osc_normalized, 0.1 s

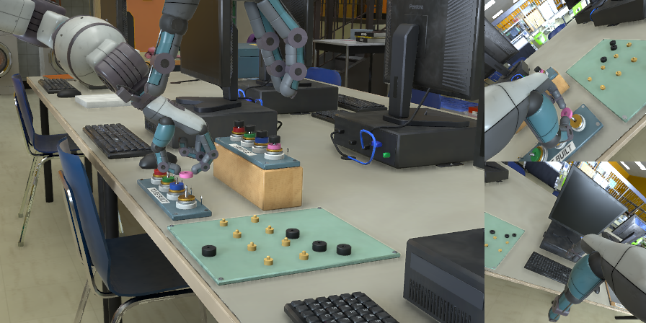R 585 -420 342, 0 0 -100, 100 0 0, 119, tips 21 -14 152, 30 130 154, 6 130 155. L 619 212 74, 5 1 -100, -100 3 -5, 10, tips 24 -36 134, 27 -77 136, 9 -56 79. Base. Camera 459 -1159 428, 19 95 -23, 98 -20 1

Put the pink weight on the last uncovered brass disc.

[0.000, 0.000, 0.000, 0.000, 0.000, 0.000, -1.00, 0.000, 0.000, 0.000, 0.000, 0.000, 0.000, 0.000, 0.000, 0.000, 0.002, 0.001, -0.023, 0.000, 0.000, 0.000, 1.00, 0.000, 0.000, 0.000, 0.000, 0.000, 0.000, 0.000, 0.000, 0.000, 0.000, 0.000, 0.000]
